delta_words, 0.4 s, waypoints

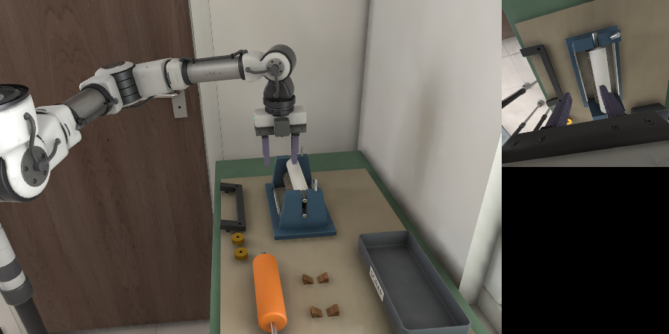R 48 429 824, 0 100 0, 100 0 6, 52. Base. Camera 583, -2 48 88, 100 5 0

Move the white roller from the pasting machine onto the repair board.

R right 38 near 4 tipaway 0 B500500500
